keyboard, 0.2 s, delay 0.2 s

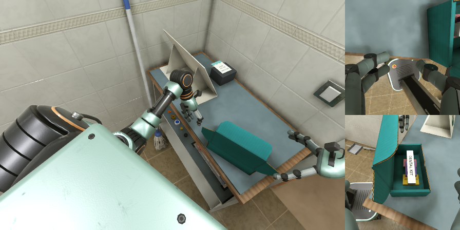R 376 501 201, -64 59 50, 60 -3 80, 126, tips 0 -90 136, 12 88 137, -12 89 137. L 106 624 419, 31 93 -22, 57 -36 -73, 41, tips 0 30 145, 12 -28 146, -12 -28 146. Base. Head 38 54. Camera 711, 0 81 59, 100 0 0

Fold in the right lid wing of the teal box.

R> d4 f19 s3 L> a8 r8 s10 i1 e7 l3
